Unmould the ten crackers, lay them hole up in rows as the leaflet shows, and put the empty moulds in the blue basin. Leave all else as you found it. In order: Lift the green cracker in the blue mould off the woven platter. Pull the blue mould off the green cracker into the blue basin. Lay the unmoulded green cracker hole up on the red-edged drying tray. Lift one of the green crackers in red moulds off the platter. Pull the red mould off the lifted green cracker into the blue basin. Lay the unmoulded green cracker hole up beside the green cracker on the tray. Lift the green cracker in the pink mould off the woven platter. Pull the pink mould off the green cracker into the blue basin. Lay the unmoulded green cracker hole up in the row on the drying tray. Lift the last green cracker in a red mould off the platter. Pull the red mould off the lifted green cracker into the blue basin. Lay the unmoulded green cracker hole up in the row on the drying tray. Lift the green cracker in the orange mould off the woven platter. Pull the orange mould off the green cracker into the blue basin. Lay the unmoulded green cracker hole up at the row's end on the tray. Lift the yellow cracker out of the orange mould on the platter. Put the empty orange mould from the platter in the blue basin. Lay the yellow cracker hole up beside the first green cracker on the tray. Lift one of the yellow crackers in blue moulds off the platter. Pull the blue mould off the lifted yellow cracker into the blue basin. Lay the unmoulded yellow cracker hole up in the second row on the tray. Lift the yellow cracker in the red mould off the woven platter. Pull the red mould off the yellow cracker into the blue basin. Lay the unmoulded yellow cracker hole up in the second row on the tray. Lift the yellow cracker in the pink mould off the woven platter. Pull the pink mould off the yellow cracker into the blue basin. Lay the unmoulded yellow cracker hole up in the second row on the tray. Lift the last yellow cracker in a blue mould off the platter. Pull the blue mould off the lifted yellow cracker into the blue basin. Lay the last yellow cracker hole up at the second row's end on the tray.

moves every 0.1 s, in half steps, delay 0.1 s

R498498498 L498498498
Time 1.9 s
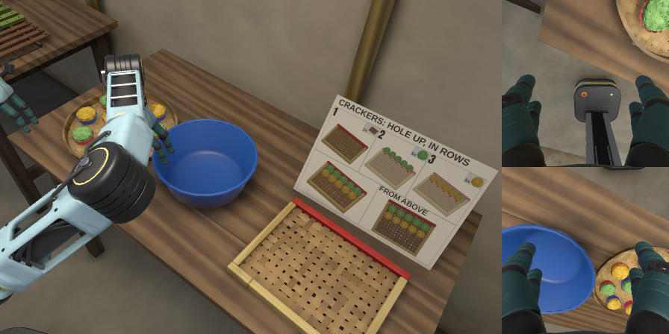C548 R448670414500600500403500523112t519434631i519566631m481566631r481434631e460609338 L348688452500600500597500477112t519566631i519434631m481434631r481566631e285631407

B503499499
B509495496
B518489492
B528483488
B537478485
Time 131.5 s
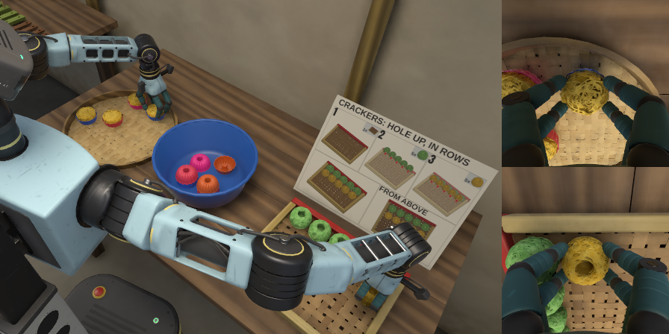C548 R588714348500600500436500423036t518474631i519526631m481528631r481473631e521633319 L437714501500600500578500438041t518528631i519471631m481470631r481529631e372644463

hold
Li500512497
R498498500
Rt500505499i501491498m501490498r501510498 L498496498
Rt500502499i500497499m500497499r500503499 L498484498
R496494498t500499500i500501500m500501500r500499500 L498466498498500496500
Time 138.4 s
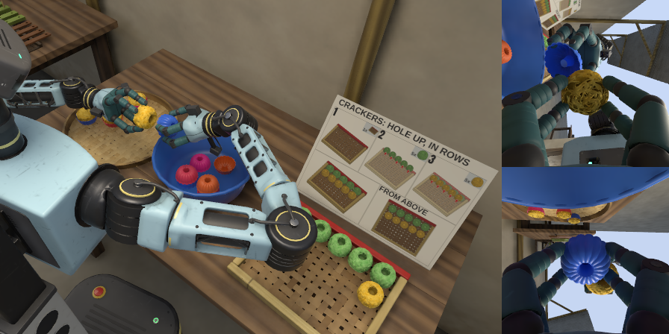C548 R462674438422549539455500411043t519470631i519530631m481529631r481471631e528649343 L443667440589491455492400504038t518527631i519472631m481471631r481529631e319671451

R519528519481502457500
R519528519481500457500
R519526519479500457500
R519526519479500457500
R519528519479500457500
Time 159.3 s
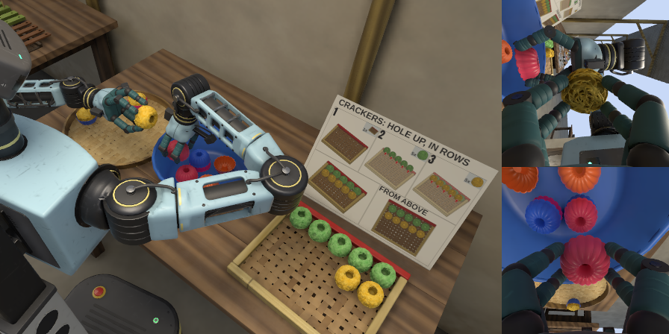C548 R466691434482598509455500411044t519469631i519529631m481531631r481469631e526645371 L443667439589492455493400504037t519526631i519473631m481473631r481527631e319671451

R516592499486500473500 Li502508498m502509498r502492499
R510572497493500485500 Li502508498m502509498r502492499
R504548498497500492500 Li502508498m502509498r502492498
R500524498 Li502508498m502509498r502492498
R500510498 Li502508498m502509498r502493498
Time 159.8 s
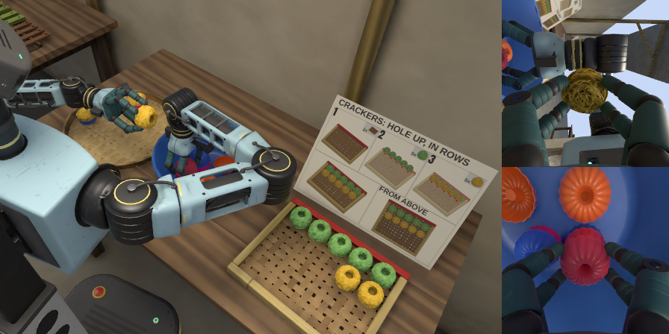C548 R470708434499600500455499411044t519469631i519529631m481531631r481469631e523650379 L443667440589492455493400504037t519526631i519473631m481473631r481527631e319671451

Li502508498m502509498r502493498
Li502508498m502509498r502493498
Li502508498m502509498r502493498
Li502508498m502509498r502493498
Rt499506499i501491498m501489498r501510498 Li502508498m502509498r502493498
Rt500502500i500497500m500496500r500503500 Li502508499m502508498r502493499
R500494498t500499500i500501500m500501500r500499500 Li502508499m502508498r502493499
R500486498t500497500i500503500m500503500r500497500 Li502508498m502509498r502493499
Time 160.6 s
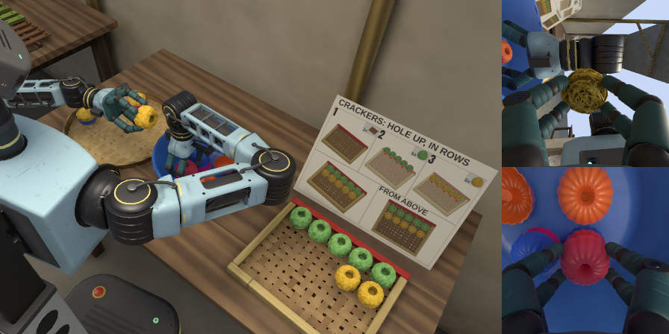C548 R470710434500600500455500411046t519468631i519530631m481532631r481469631e523650379 L443667440589492455493400504037t519526631i519473631m481473631r481527631e319671451

R498476498502500502500t500497500i500503500m500503500r500497500 Li502508498m502508498r502493499
R498460498507500512500 Li502508498m502508498r502493499
R496448496512500521500i500503500r500498500 Li502508498m502508498r502492498
R494444496517500533500 Li502508498m502509498r502492498
R492446495519500539500 Li502508498m502509498r502492498
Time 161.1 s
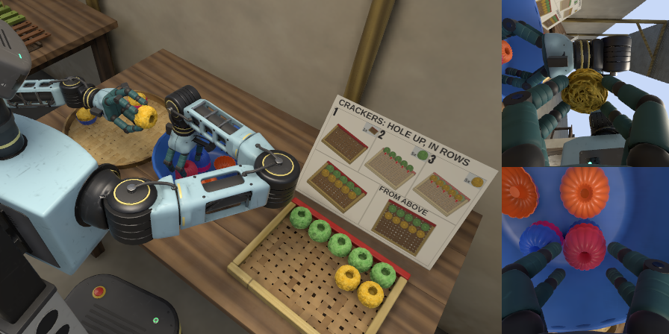C548 R469703434493600504455500411052t519465631i519534631m481535631r481466631e524649376 L443667440589492455493400504037t519526631i519473631m481473631r481527631e319671451

R492450495521500543500 Li502509498m502509498r502492498
R492450495521500544500 Li502509498m502509498r502492498
R492450495523500544500 Li502509498m502509498r502492498
R490450497523500544500 Li502509498m502509498r502492498
R488452495523500544500 Li502509498m502509498r502492499
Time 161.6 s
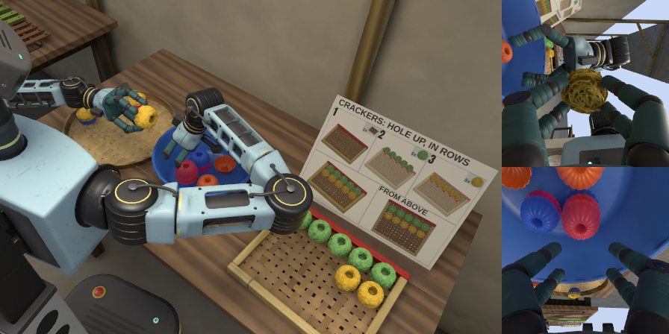C548 R467692434463591519455500411053t519465631i519535631m481535631r481465631e528648361 L443667439589492455493400504037t519526631i519473631m481473631r481527631e319671451

R486454495521500544500 Li502509498m502509498r502492499
R484454495521500544500 Li502509498m502509498r502492498
R484454495521500544500 Li502508498m502509498r502492498
R484454495524500546500 Li502508498m502509498r502492498
R483454493524500546500 Li502509498m502509498r502492498
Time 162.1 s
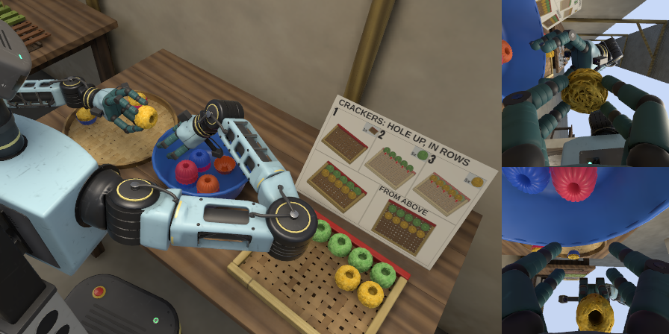C548 R463682433437571532455500411054t519465631i519535631m481535631r481465631e529648347 L443667439589492455493400504037t519526631i519473631m481473631r481527631e319671451

R484454495524500546500 Li502509498m502509498r502492498
R484454495521500544500 Li502509498m502509498r502492498
R484456495521500544500 Li502509498m502509498r502492498
R484456495521500544500 Li502509498m502509498r502492498
R480460498523500544500 Li502509498m502509498r502492498
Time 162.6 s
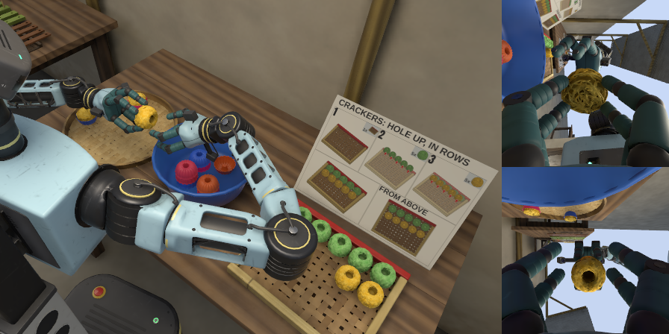C548 R459671432419541541455500411054t519465631i519535631m481535631r481465631e528647337 L443667439589492455493400504037t519526631i519473631m481473631r481527631e319671451

R478466502523500544500 Li502509498m502509498r502492498
R476480506519500539500 Li502509498m502509498r502492498
R479490508514500529500 Li502509498m502509498r502492498
R484498505509502517500 Li502509498m502509498r502492498
Li502509498m502509498r502492498
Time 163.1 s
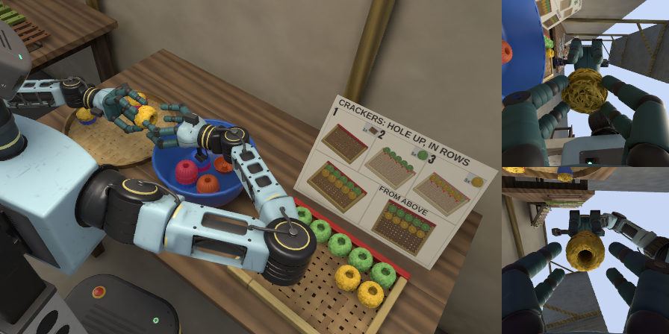C548 R455666434411510545454500411054t519465631i519535631m481535631r481465631e527650337 L443667440589492455493400504037t519526631i519473631m481473631r481527631e319671451

Li502509498m502509498r502492498
Li502509498m502509498r502492498
Li502509498m502509498r502492498
Li502509498m502509498r502492498
R486500505500498500500t500505500i500495500m500495499r500505500 Li502509498m502509498r502492498
R465500515e505510534 Li502509498m502509498r502492499
R457500517t500505500i500495500m500495500r500505500 Li502509498m502509498r502492499
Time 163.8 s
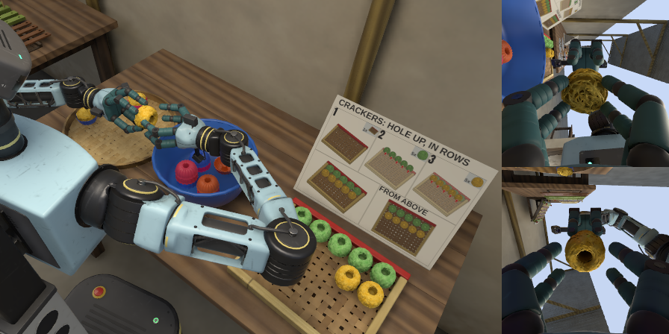C548 R454666434411509546454500411052t519466631i519534631m481534631r481466631e527650337 L443667439589492455493400504037t519526631i519473631m481473631r481527631e319671451

R469500512t500505500i500495500m500495500r500505500 Li502509498m502509498r502492498
Rt500505500i500495500m500495500r500505500 Li502509498m502509498r503492498
Rt499500500i500495500m500495500r500505500 Li502508498m502509498r503492498
Rt499500500i500499500m500499500r500501500 Lt499493498i503510498m503510498r503491498
R498500498t500504499i500495499m500495499r500505499 Li503511498m503512498r503489498
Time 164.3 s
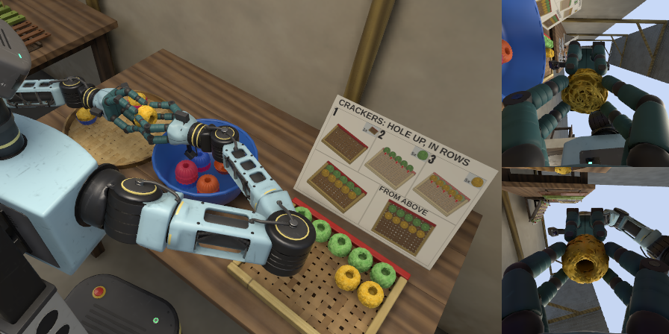C548 R449666437411509545455500411042t519471631i519529631m481528631r481472631e528652342 L443667439589492455493400504037t519526631i519473631m481473631r481527631e319671451

Rt500509499i500490498m500491498r500510498 Lt500492498i503512497m503512497r503488497
Rt500511498i500486497m500487497r500514497 Lt500492498i503512497m503512497r503489497
Li503512497m503513497r503489497
Rt500509498 Li503512497m503512497r503489498
Lt500494499i502509498m502509498r502492498
Lt500498500i501503500m501503500r501497500
L496500500t500501500i500499500m500499500r500501500
R507500491500500498500 L486500505500500502500t500503500i500497500m500497500r500503500
R525502484498500496500 L475500512502500506500t500505500i500495500m500495500r500505500
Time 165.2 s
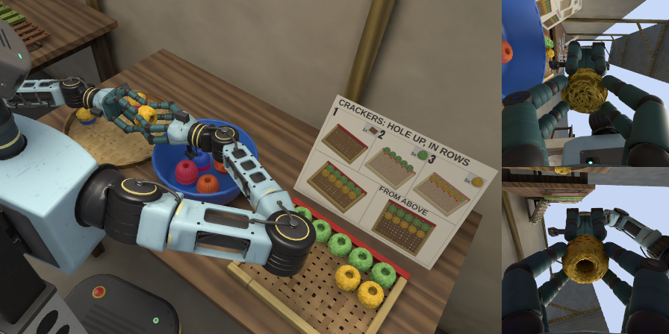C548 R449666437411509545455500411039t519472631i519527631m481526631r481474631e528652342 L443667440589492455493400504039t519527631i519472631m481472631r481528631e319671451

R556508466491502487500t500507499i500489498m500491498r500510498 L458502523509502515500t500513500i500488500m500488500r500513500
R584514449486504477500t499505499i500491498m500493498r500507498 L449506536518502525500t500511500m500490500r500511500
R603522436480504469500t499506499i500490498m500492498r500508498 L452512552523504534500
R615526429477504466500i500488497m500490497r500510497 L463520563525504538500i500497500r500503500
R619530427475504464500t500508498i500487497m500489497r500511497 L473524572525504540500
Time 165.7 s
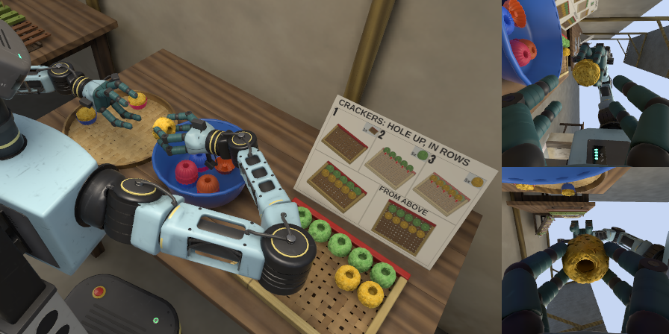C548 R464669428414524546453499412039t519472631i519528631m481527631r481474631e526645330 L434669447588509453507400494062t519540631i519461631m481461631r481539631e313663450

R621530427475506462500m500488497r500512497 L480528578527504542500e520452527
R619530427475504462500 L482528580527504542500
R619528427475504462500i500486496 L482528580527504542500
R619528427475504462500 L482528578527504542500
R621530425475506462500e476478470 L484528577527504542500
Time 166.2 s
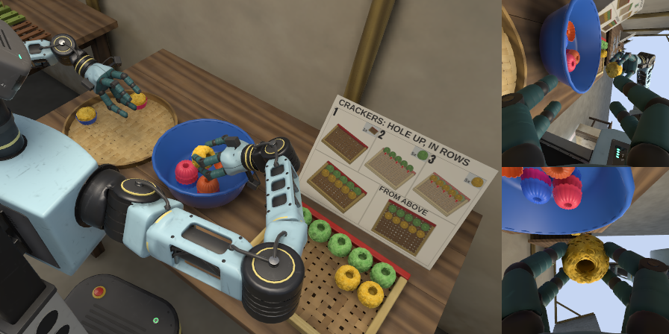C548 R489676413426553542449497414039t519473630i519527631m481526631r481474631e519636315 L430676463579543456535410475063t519540631i519460631m481460631r481540631e316654455

R621530425475506462500 L484528577527504544500
R621530425475504462500 L484528577527504542500
R619530427473504462500 L484528575527504542500
R619530427473504462500 L484530575527504542500
R619530427473506460500 L486530575527504542500
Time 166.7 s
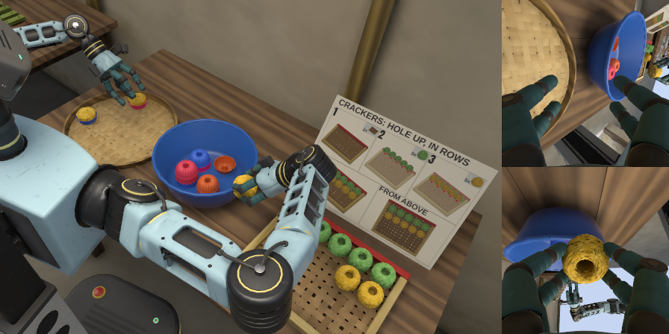C548 R515683397445577533444496417038t519473630i519527631m481526631r481474631e514631310 L427683480559572464559431458063t519540631i519460631m481460631r481540631e326648461

R619530427475506460500 L486532575527504542500
R617530427475506460500e498492500 L486532575529504542500
R617530427475504462500e502496504 L484532575529504542500
R617530427475504462500e504498506 L484532575529504542500
R617532427473504462500 L486534575527506542500
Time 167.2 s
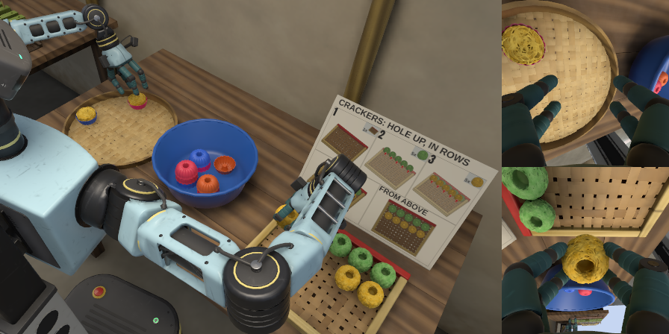C548 R540690382469593520440497420038t519473630i519527631m481526631r481474631e513628309 L423690497533592479574461445063t519540631i519460631m481460631r481540631e340642465

R613536429473506460500 L484548573527506542500
R603542436475506460500 L483562571527506540500
R575546452479504465500 L483570562525504534500
R546548470484502473500 L486564547520504527500
R519534487489502483500 L490544527513502517500
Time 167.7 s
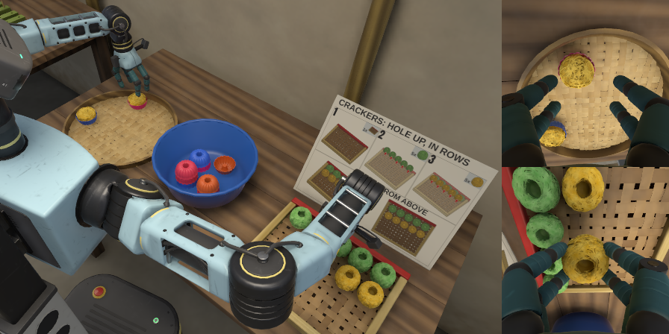C548 R562699369494600504437499423038t519473630i519527631m481526631r481474631e514627311 L419701513506600496579493439063t519540631i519460631m481460631r481540631e356641466

L495524510
Rt499506499i500489497m500491498r500510497
R498500498t499505500i500491498m500493499r500508498
hold
Rt500505499
